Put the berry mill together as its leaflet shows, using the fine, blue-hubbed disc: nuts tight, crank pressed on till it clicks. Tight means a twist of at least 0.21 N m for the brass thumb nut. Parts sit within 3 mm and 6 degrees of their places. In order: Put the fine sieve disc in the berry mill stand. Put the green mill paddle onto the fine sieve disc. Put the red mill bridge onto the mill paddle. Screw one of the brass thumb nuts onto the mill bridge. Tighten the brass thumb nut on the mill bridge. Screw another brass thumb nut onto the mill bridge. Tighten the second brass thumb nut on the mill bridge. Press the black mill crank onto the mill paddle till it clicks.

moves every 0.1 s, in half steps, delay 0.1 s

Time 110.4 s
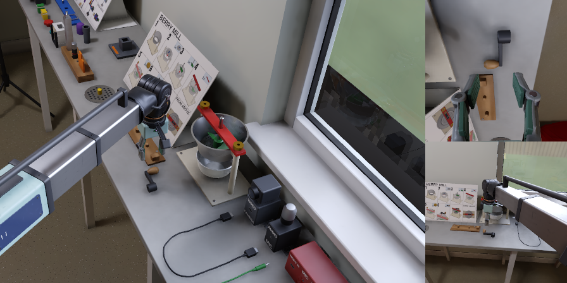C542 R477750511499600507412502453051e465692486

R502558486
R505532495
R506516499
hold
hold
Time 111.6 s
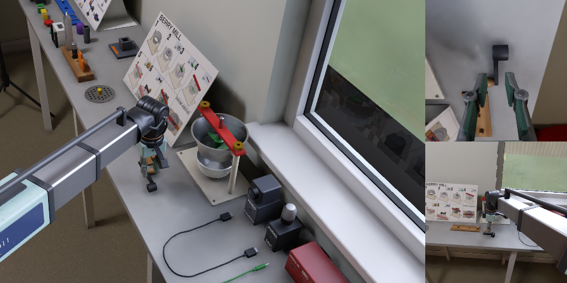C542 R478761509499600508412502453027e466703484

R500544502498502500500
R498530502
hold
hold
hold
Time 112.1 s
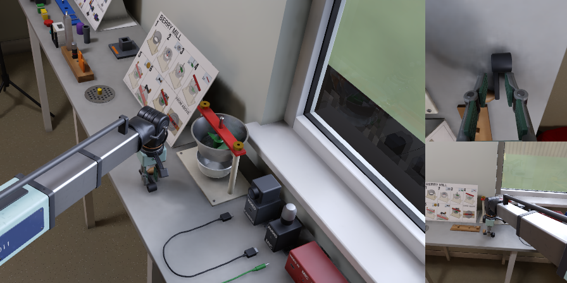C542 R478769510499600507411502454027e466708484

hold
R502500500500500500474
hold
hold
R500500500
hold
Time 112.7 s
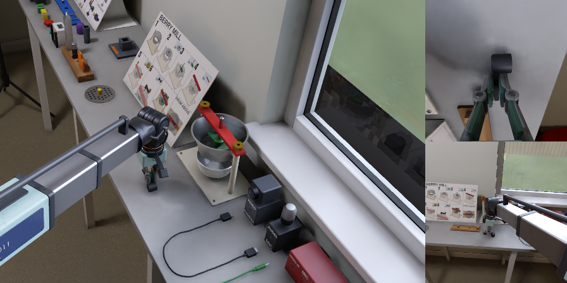C542 R478769510499600507411502454007e466708484

hold
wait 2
R500488500
R500470500502498500500
R500436502509490505500
R502406502522476510500
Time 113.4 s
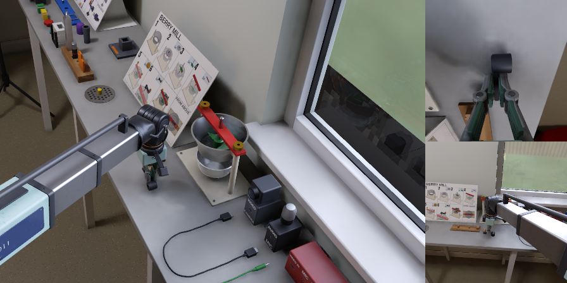C542 R478765510498600508412502452007e466705484

R507380507550452518500
R512364510576432519500
R523354514597422509500
R536352518611426497500
R551354524618440477500
